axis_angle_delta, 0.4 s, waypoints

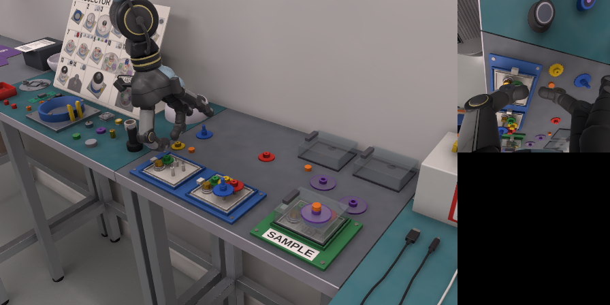R 491 -267 847, 1 -15 -99, 98 -21 4, 16, tips 0 -21 158, 30 124 157, 0 18 160, -30 124 157. Camera -315 -661 1348, 81 26 -52, 28 -96 -5

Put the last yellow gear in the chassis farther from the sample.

position: 3.4 0.5 0.0; rotation: 0.12 -0.08 -0.99 38.4; gripper: 1.6; thumb: 0.0 0.0 0.0; index: 0.0 0.0 0.0; middle: 0.0 0.0 0.0; ring: 0.0 0.0 0.0
